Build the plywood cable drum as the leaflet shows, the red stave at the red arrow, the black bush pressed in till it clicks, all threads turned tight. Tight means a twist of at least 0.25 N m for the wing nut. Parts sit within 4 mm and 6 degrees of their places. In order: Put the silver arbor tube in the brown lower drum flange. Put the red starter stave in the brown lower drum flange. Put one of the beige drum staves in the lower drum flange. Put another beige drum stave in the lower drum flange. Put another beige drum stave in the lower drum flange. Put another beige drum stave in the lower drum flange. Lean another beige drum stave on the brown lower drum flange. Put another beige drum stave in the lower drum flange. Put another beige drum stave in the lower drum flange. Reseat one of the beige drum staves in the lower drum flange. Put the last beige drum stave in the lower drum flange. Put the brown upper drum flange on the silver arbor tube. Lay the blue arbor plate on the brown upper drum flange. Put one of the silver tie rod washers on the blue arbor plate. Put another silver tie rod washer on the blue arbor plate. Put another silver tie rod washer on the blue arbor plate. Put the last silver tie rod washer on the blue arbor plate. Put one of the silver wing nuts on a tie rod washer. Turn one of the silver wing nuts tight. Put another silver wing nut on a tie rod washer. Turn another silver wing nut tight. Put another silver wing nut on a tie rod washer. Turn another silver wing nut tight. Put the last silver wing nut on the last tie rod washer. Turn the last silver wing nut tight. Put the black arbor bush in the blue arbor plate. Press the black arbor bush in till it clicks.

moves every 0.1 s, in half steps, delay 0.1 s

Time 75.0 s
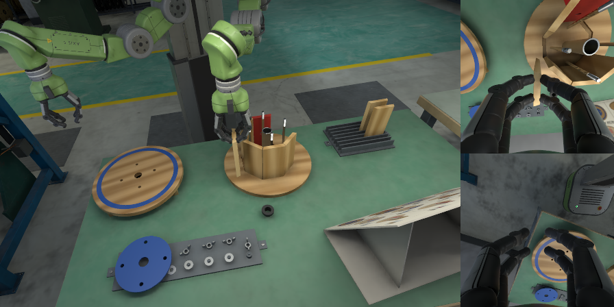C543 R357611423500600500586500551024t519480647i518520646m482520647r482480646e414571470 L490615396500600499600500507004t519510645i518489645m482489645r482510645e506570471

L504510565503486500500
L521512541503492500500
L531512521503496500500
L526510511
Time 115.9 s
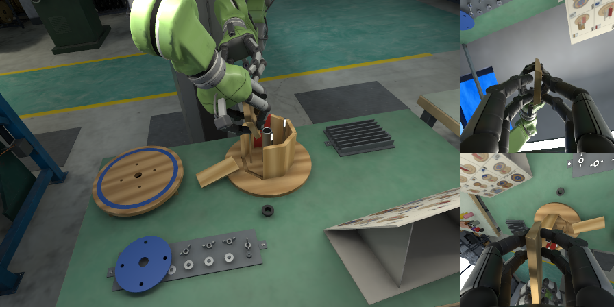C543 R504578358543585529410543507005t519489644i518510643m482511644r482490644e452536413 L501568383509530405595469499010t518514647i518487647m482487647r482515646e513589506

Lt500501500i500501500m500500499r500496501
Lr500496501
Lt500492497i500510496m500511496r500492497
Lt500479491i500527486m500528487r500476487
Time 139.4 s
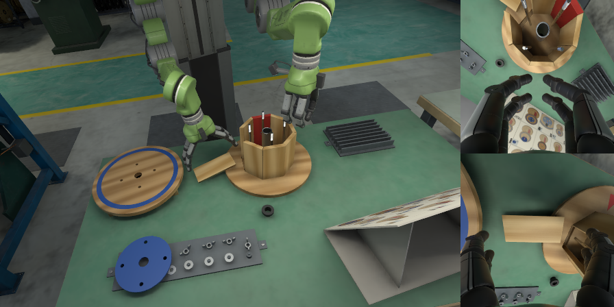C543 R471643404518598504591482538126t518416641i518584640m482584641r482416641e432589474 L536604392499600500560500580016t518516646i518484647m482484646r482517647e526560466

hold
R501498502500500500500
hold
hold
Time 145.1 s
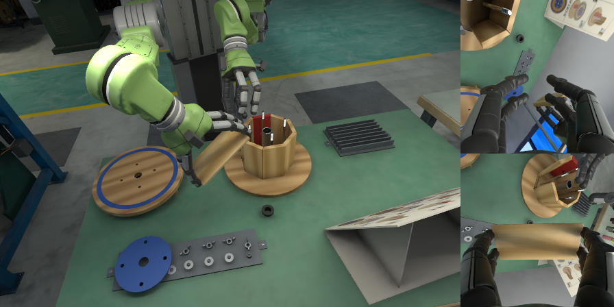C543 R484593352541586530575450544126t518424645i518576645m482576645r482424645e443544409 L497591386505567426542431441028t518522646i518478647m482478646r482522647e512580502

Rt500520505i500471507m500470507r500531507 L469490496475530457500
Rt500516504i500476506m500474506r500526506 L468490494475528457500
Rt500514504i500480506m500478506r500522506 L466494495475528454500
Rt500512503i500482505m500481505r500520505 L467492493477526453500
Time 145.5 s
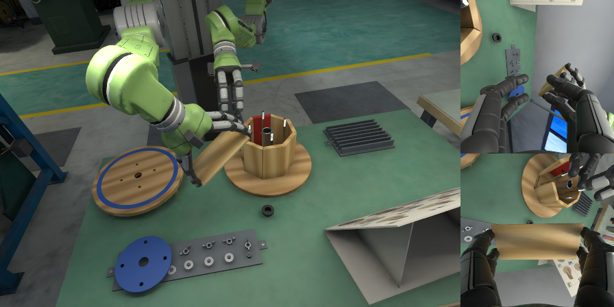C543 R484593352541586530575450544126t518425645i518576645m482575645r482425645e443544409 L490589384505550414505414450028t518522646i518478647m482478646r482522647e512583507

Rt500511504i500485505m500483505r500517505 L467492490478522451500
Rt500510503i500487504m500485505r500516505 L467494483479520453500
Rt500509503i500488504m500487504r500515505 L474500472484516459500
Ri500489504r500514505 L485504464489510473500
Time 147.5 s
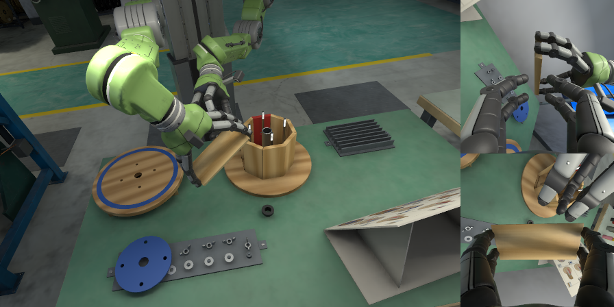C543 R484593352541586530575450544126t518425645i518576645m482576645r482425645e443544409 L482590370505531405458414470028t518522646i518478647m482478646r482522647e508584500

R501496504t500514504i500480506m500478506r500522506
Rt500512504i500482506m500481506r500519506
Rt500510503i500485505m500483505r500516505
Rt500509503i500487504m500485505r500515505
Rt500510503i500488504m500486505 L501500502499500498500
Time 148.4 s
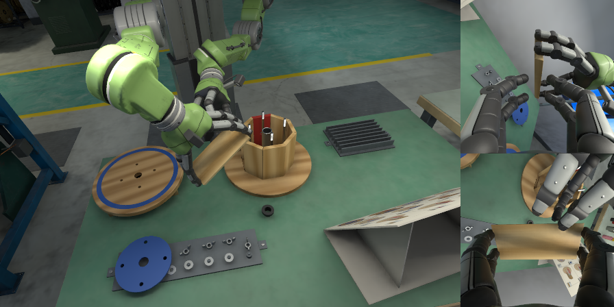C543 R484593352541586530575450544126t518425645i518576645m482576645r482425645e443544409 L482592364505530405457414471028t518522646i518478647m482478646r482522647e507584496

Rt500531506i500456506m500453506r500546506 L501510469
Rt500526506i500462507m500460507r500539507 L503508470
Rt500521505i500470506m500468506r500532506 L505508474
Rt500517504i500476506m500474506r500527506 L503506478
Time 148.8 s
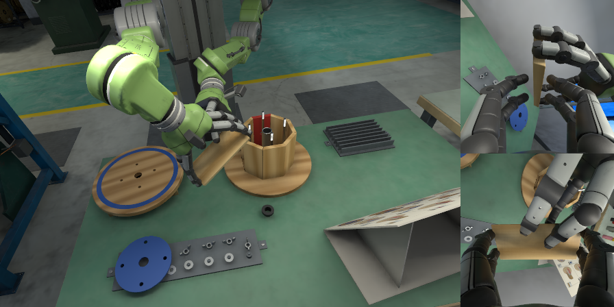C543 R484593352541586530575450544126t518425645i518575645m482575645r482425645e443544410 L483594357505530405457414471028t518522646i518478647m482478646r482522647e506582490

Rt500515504i500480506m500478506r500523506 L502502489
Rt500513504i500484505m500481505r500519505
Rt500511504i500486505m500484505r500516505
Rt500509503i500488504m500486504r500514504
Ri500489504m500487504
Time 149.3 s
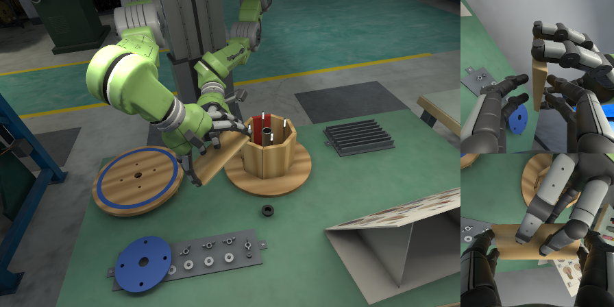C543 R485593352541586530575450544126t518424645i518576645m482576645r482424645e443544410 L483595355505530405457414471028t518522646i518478647m482478646r482522647e505582488

Rt500511503i500487504m500485505r500516505 L501498502
Rm500484505 Lt500498500i500503500m500502500r500497500
Rt500518505i500476507m500473507r500526507 Lt500496500i500505500m500504500r500495500
Rt500522505i500468507m500466507r500533507 Lt500496500i500505500r500495500
Rt500518505i500474507m500472507r500527507 Lt500496500i500505500m500504500r500495500
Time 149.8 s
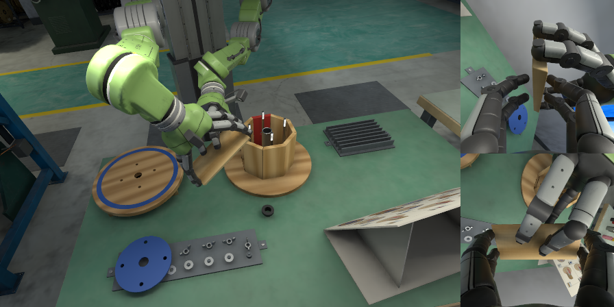C543 R485593352541586530575450544126t518425645i518576645m482576645r482425645e443544409 L483595355505530405457414471022t518519646i518481647m482480646r482519647e505582488

Rt500515504i500479506m500476506r500523506 Lt500496500i500505500m500504500r500495500
Rt500513504i500482505m500479506r500520505 Lt500496500i500505500m500504500r500495500
Rt500512504i500484505m500481506r500518505 Lt500496501i500506500m500504501r500495500
Rt500511504i500485505m500483506r500517505 Lt500496501m500504501r500496500
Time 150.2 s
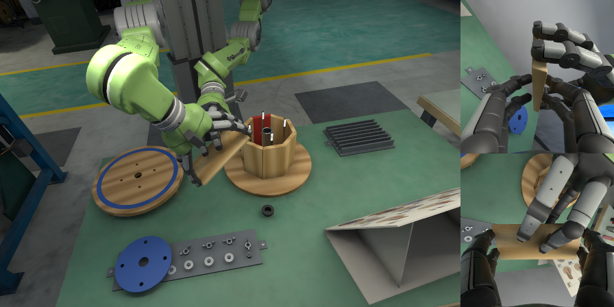C543 R485593352541586530575450544126t518425645i518576645m482576645r482425645e443544410 L483595355505530405457414471012t518514646i518486647m482484646r482513647e505582488

Rt500510503i500486504m500484505r500516505 Lt500496500i500500499m500505500r500499499
Rt500511503 Lt500496498i500508497m500506498r500493497
Rt500518504i500475506m500472506r500527506 Lt500489494i500520491m500516492r500482491
Rt500523506i500469507m500466507r500533507 Lt500483491i500528486m500525487r500473486
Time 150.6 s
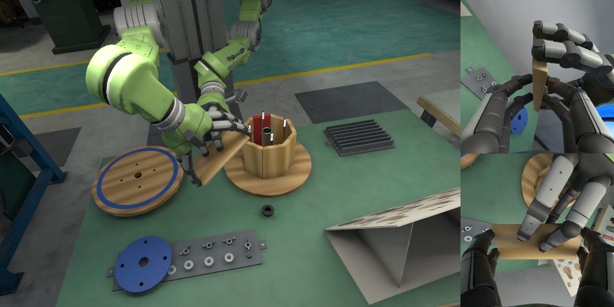C543 R485593352541586530575450544126t518425645i518576645m482576645r482424645e443544410 L483595355505530405457414471008t518512647i518487647m482487647r482512647e505582488

Rt500520506i500472507m500470507r500530507 Lt500482491i500529485m500525486r500472485
Rt500516504i500478506m500475506r500524506 Lt500480489i500531482m500528484r500470483
Rt500513504i500482506m500479506r500520506 Li500532482m500529484r500470483
Rt500512503i500484505m500481505r500518505
Rt500511503i500485505m500483505r500517505 Lt500480489i500532481m500529483r500469482
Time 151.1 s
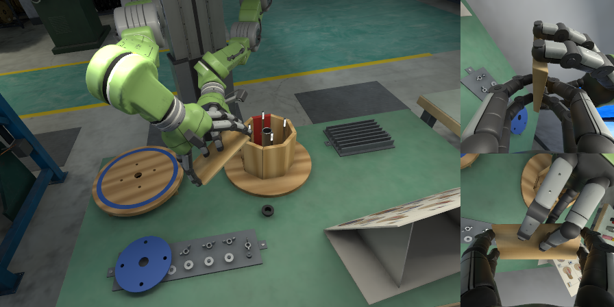C543 R485593352541586530575450544126t518425645i518576645m482576645r482425645e443544410 L483595355505530405457414471005t518510646i518489646m482489646r482510646e505582488

Ri500486504r500516504 Lt500479489
Rt500510503i500487504m500484505r500515504 Li500533481
Rt500507502i500490503m500488504r500511503
Rt500502501i500497502m500496502r500504502
Rt500499500i500500501m500501500r500499500
Rt500499500i500501500m500501500
Rt500498500i500501500m500501500r500498500
Rt500498499i500502499m500502499r500498499
Rt500496498i500504498m500504498r500496498
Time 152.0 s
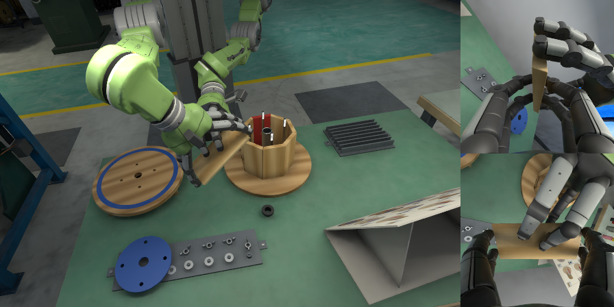C543 R485593352541586530575450544126t518422645i518579644m482579644r482422644e443544409 L483595355505530405457414471005t518510646i518489646m482489646r482510646e505582488

Rt500492495i500508495m500508495r500492495
Rt500491494i500509494m500509494r500491494
Ri500506495
Rm500503497
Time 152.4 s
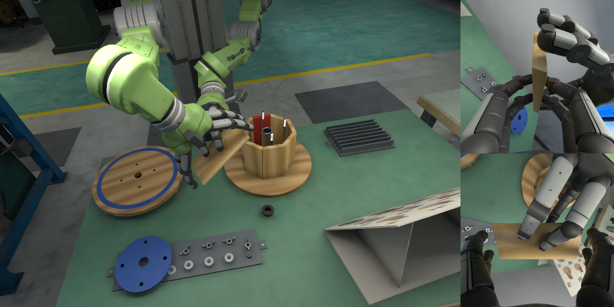C543 R485593352541586530575450544126t518413639i518587639m482588638r482413639e443544409 L483595355505530405457414471005t518510646i518489646m482489646r482510646e505582488

Ri500501499m500501499
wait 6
R493484500
R486470495
R481460492
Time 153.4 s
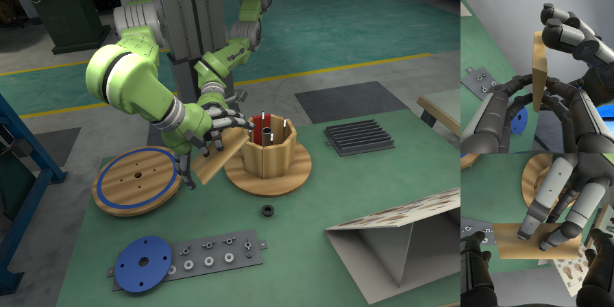C543 R484591351541586530575450544126t518412638i518588638m482589637r482412638e443542409 L483595355505530405457414471005t518510646i518489646m482489646r482510646e505582488

R475460494
R466456495
R458454497
R454454499
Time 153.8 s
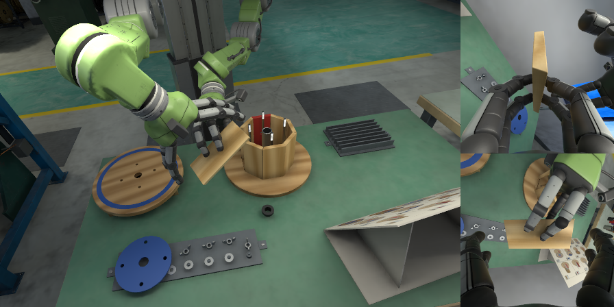C543 R478583349541586529575450544126t518412638i518588638m482589637r482412638e439535407 L483595355505530405457414471005t518510646i518489646m482489646r482510646e505582488

R458460501e478470494
R466468501e484480492
R477478503
R488488504
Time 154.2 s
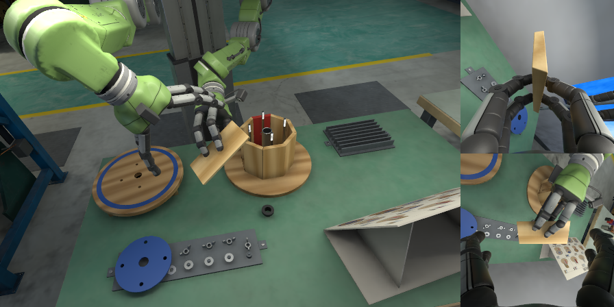C543 R469576348541586529575450544126t518412638i518588638m482589637r482412638e436530407 L483595355505530405457414471005t518510646i518489646m482489646r482510646e505582488

R498494504
hold
hold
Rm500499500
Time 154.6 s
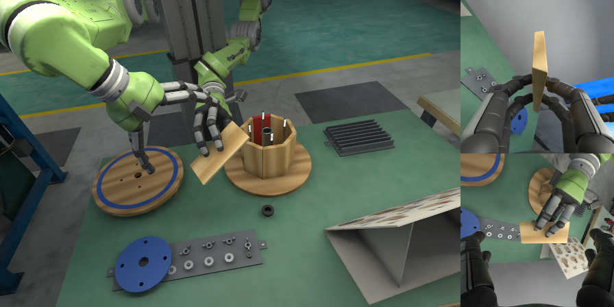C543 R468575348541586530575450544126t518412638i518588638m482589637r482412638e436529407 L483595355505530405457414471005t518510646i518489646m482489646r482510646e505582488

Rt500502502i500497502m500497502r500502502
Rt500507505i500493505m500493505r500507505
Rt500511507i500489507m500489507r500511507
Rt500512506i500488507m500488507r500512507
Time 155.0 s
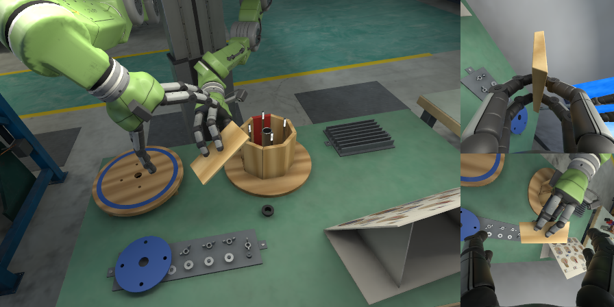C543 R468575348541586530575450544126t518418642i518583642m482582642r482418642e436529407 L483595355505530405457414471005t518510646i518489646m482489646r482510646e505582488

Rt500508504
hold
hold
hold
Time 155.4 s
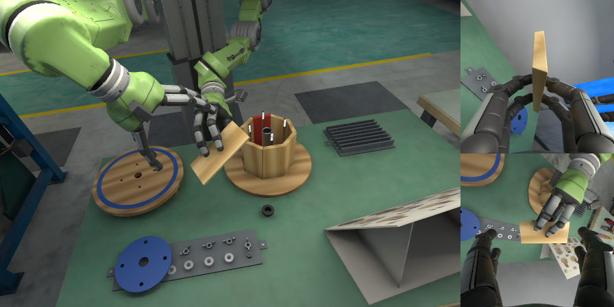C543 R468575348541586530575450544126t518426647i518574646m482574646r482426646e436529407 L483595355505530405457414471005t518510646i518489646m482489646r482510646e505582488

R506492505501504502500t500503500i500496500m500496500r500503500 L508500504502502489500
R514488505501508502500t500508500i500491500m500490500r500509500 L515502504503506478500
R518486504502510503500t500511500i500488500m500487500r500512500 L521504501503508470500
R518488504502510503500t500510500i500488500m500488500r500511500 L526504501505510466500
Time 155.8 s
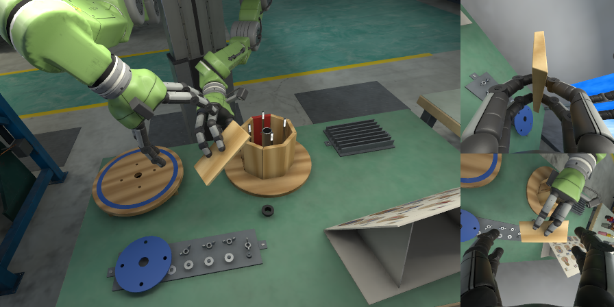C543 R470574348541587529577450539115t518434647i518565647m482564646r482435647e437529407 L485596355505530405445422472005t518510646i518489646m482489646r482510646e506581488

R521484504502512503500t500508500i500488500m500488500r500511500 L528504501508510464500
R525484506502514506500t500506500i500488500m500487500r500511500 L527504502508512461500
R526480505502518506500t500505500i500488500m500487500r500511500 L527504502510512460500
R528478507499520506500t500506500i500488500m500488500r500511500 L530504503511510459500
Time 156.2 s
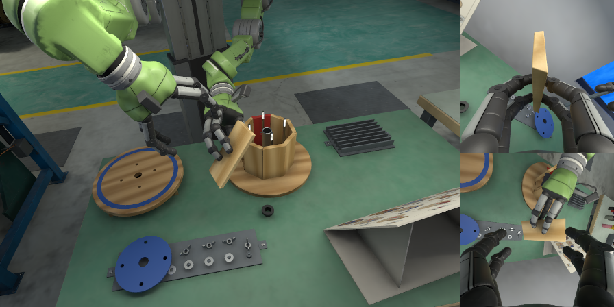C543 R475571348540588526583453530090t518444647i518550647m482549646r482448647e439530407 L491597355507534406423442473005t518510646i518489646m482489646r482510646e508579488

R530476507499520506500t500507500i500488500m500488500r500511500 L528504501514510459500
R530476507499520506500t500509500i500488500m500488500r500512500e516502508 L527502502514512459500t500480490r500470483e502490489
R530476507496520505500t500509500i500488500m500488500r500512500 L528502501514512462500
R532478509496520505500t500510500i500488500m500488500r500512500 L528506501515514461500
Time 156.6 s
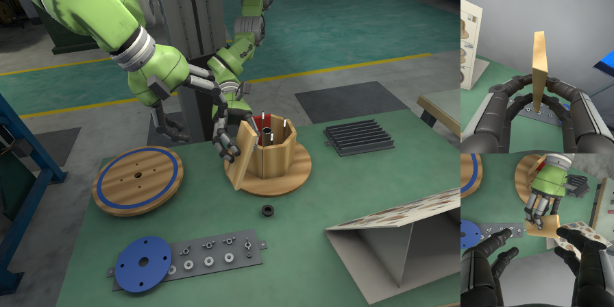C543 R481566348540590519588457518066t518454647i518536647m482535646r482462647e442531410 L497599354510541409408469476005t518511646i518489646m482489646r482510646e509577487

R532478509496522505500t500509500i500488500m500488500r500512500 L526502501515514461500
R529478508496522505500t500511500i500489500m500490500r500512500 L527502502515514461500
R527482509495518504500t500512500i500495500m500495500r500506500 L528504501514514462500i500531482m500528484r500471484
R524486509497516502500t500512500i500496500m500497500r500506500 L528504501514516462500
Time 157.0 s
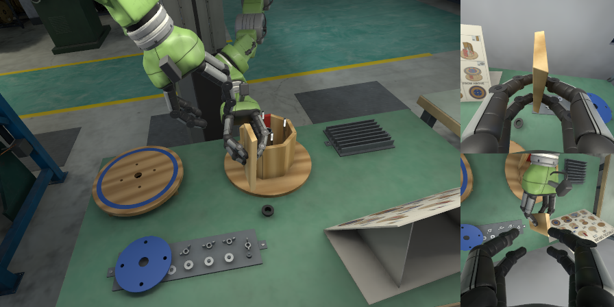C543 R487562349539591510592460506040t518467647i518523647m482523647r482475647e446534412 L502600354513547413401499484005t518511646i518489646m482489646r482510646e510574485

R524488509496514501500t500506500r500502500 L527504502512518463500
R523490507496514501500t500509497i500484495m500485495r500517495 L527504502512518466500
R519500506497512502500t500503500i500499500m500499500r500502500 L524504502510514470500
R516506505498508501500t500506498i500494498m500494498r500506498 L521500501508512474500e504482492
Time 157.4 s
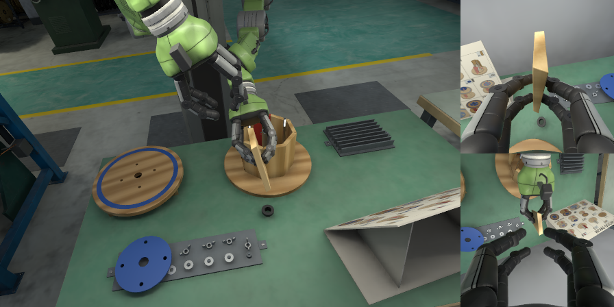C543 R492561349539592504592461497020t518478645i518514644m482514644r482485645e449538413 L508601354515551415403525497005t518511646i518489646m482489646r482510646e511572483

R515512506498504501500t500514496i500485494m500485494r500516494 L517504502506510481500
R512514506498504501500t500501500i500505501m500505501r500496501 L512500503504508485500
R510514507t500496502r500491503 L508502504503506490500
R509512506t500493503m500513504
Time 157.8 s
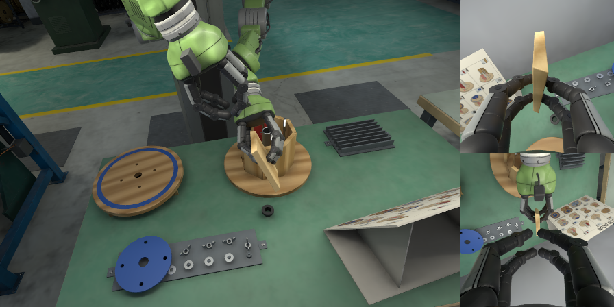C543 R495564349538592502592462495018t518482645i518516645m482515645r482485645e450541414 L511602354516552416407536504005t518511646i518489646m482489646r482510646e512570483

R509514506 L502498503499502498500
R508516504i500502501m500502501
R508514504 L500498503500500500500
R506510505 L500498503
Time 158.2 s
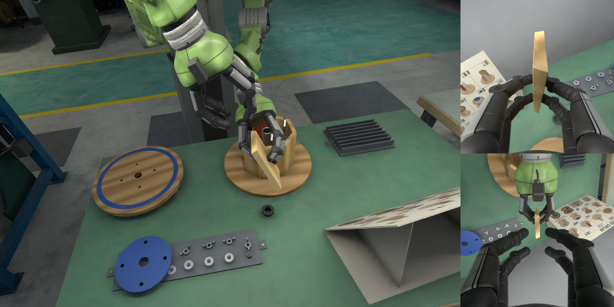C543 R497568350538592503592462495026t518479647i518521647m482521647r482479647e451544414 L511602354516551416407537505005t518511646i518489646m482489646r482510646e512570483

R504506505
R501502504
R501500504
R501500504
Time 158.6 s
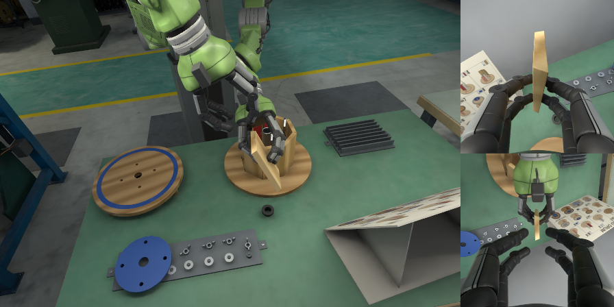C543 R497569350538592502592462495026t518479647i518521647m482521647r482479647e451545414 L511602354516552416407537505005t518511646i518489646m482489646r482510646e512570483

hold
hold
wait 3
R506512505
R510526507
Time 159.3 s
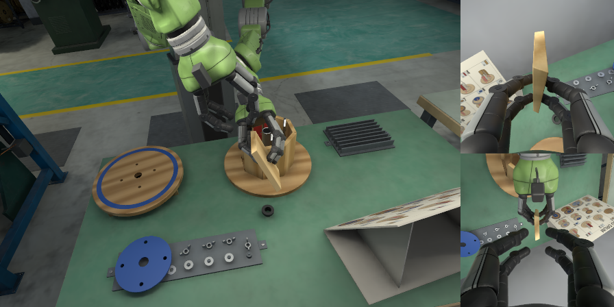C543 R498570350538592502592462495026t518479647i518521647m482521647r482479647e451546414 L511602354516552416407537505005t518511646i518489646m482489646r482510646e512570483

R513534508497500500500
R515534506
R515532506
R514530505
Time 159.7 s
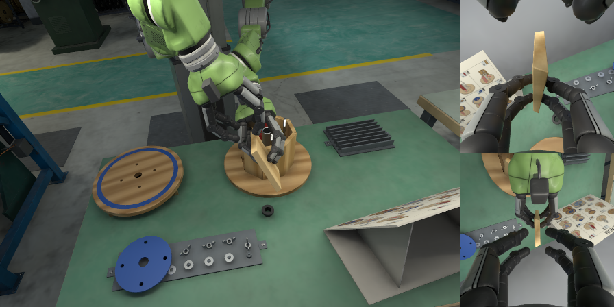C543 R501577350538592502592462495026t518479647i518521647m482521647r482479647e453551416 L511602354516552416407537505005t518511646i518489646m482489646r482510646e512570483

R512528503
R512528506
R511524504
R511520504
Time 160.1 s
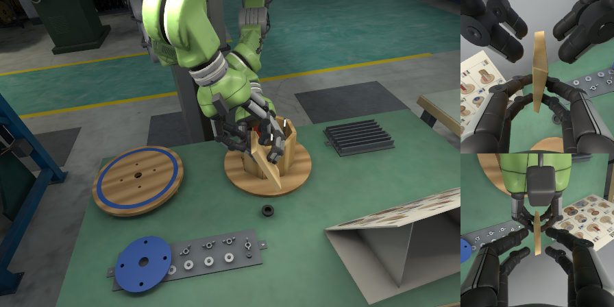C543 R503584350538592502592462495026t518479647i518521647m482521647r482479647e453554417 L511602354516552416407537505005t518511646i518489646m482489646r482510646e512570483

R506512505
hold
hold
R500498503
hold
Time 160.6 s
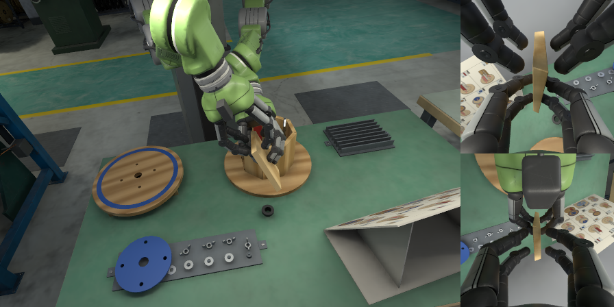C543 R504585350538592501592462495026t518479647i518521647m482521647r482479647e454555417 L511602354516552416407537505005t518511646i518489646m482489646r482510646e512570483

hold
Rt500503500i500497500m500497500r500503500
Rt500505500i500495500m500495500r500505500
Rt500505500i500495500m500495500r500505500
Rt500505500i500495500m500495500r500505500
Rt500505500i500495500m500495500r500505500
